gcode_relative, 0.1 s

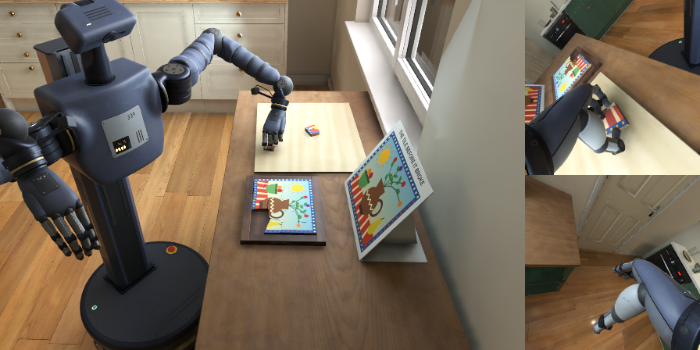R 420 -321 313, 0 0 -100, 100 0 0, 96, tips 15 -12 123, 21 106 124, 4 106 125, -13 107 122, -28 104 102. L 236 493 15, -1 0 -100, -37 93 0, 28, tips 17 -17 107, 16 -77 108, 6 -44 69, -9 -40 62, -20 -39 56. Base. Camera 1071 -532 891, -51 60 -61, 77 64 -1

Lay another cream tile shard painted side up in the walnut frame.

T2 G91 G1 X0.0 Y0.0 Z0.0 A0.0 B0.0 C0.0 S13.0
T2 M100 (middle) 0.0 -0.1 -1.8
T2 M100 (ring) -0.4 0.0 -1.8
